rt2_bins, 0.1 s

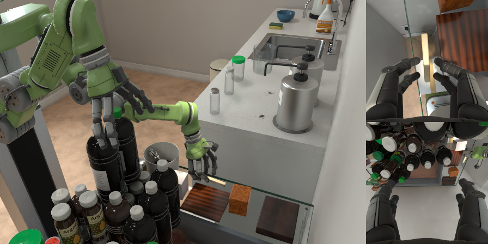R 677 -184 427, 34 0 -94, 0 100 0, 126, tips 18 -74 147, 18 74 147, -18 74 147, -18 -74 147. L 740 131 22, 32 -6 -95, -16 -99 1, 28, tips 18 22 146, 18 -22 146, -18 -23 147, -18 22 147. Camera 1072 -664 830, -39 74 -55, 90 44 -4

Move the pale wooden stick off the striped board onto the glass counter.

0 128 128 128 128 128 128 0 128 128 128 128 128 128 128 128 128 128 128 128 128 128 134 129 128 124 180 128 128 128 128 128 128 128 127 128 128 128 128
